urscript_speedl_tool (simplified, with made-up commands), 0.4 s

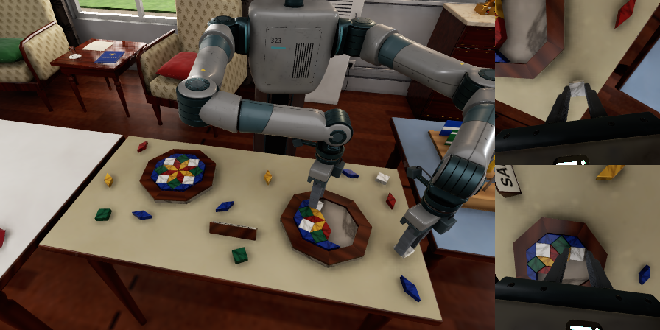R 211 640 540, 0 100 0, 52 0 86, 41. L 422 650 388, -1 100 0, 89 1 45, 34. Base. Camera 695, 0 68 73, 100 -1 0

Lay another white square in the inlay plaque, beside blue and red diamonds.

right: speedl(in_tool([0.182, -0.019, -0.022, 0.01, -0.01, 0.31]), a=5)
right: rq_move(173)
left: speedl(in_tool([0.033, -0.036, -0.041, 0.00, 0.00, -0.66]), a=5)
left: rq_move(207)
set_base([0.000, 0.000, 0.000])
